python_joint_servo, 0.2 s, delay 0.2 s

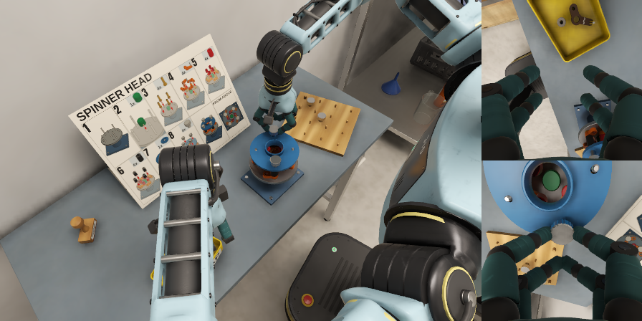R joints 113 21 -110 103 107 -79 59, 424 -45 160, 3 -8 -100, 95 30 0, 17, tips 19 -16 130, 19 17 131, -19 4 126, -19 -5 126. L joints 128 72 -122 125 -79 87 25, 386 275 175, 0 0 -100, 91 -42 0, 46, tips 19 31 131, 19 -31 131, -19 -32 131, -19 31 131. Torso joints 664. Base. Camera 184 406 739, 36 -44 -82, -82 -57 -5
right.servo_j([1.980, 0.369, -1.913, 1.802, 1.861, -1.382, 1.027])
right.gripper.move(0.017)
right.move_thumb(0.019, -0.016, 0.130)
right.move_index(0.019, 0.017, 0.131)
right.move_middle(-0.019, 0.004, 0.126)
right.move_ring(-0.019, -0.005, 0.126)
left.servo_j([2.234, 1.253, -2.137, 2.185, -1.374, 1.513, 0.438])
left.gripper.move(0.046)
left.move_thumb(0.019, 0.031, 0.131)
left.move_index(0.019, -0.031, 0.131)
left.move_middle(-0.019, -0.032, 0.131)
left.move_ring(-0.019, 0.031, 0.131)
torso.move(0.664)
base.move(0.000, 0.000, 0.000)

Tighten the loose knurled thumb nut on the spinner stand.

right.servo_j([2.057, 0.336, -1.995, 1.796, 2.031, -1.317, 2.150])
right.gripper.move(0.002)
right.move_thumb(0.019, 0.018, 0.108)
right.move_index(0.019, -0.032, 0.089)
right.move_middle(-0.019, -0.031, 0.094)
right.move_ring(-0.019, 0.030, 0.095)
left.servo_j([2.234, 1.252, -2.137, 2.184, -1.374, 1.512, 0.437])
left.move_thumb(0.019, 0.031, 0.130)
left.move_index(0.019, -0.032, 0.131)
left.move_ring(-0.019, 0.032, 0.131)
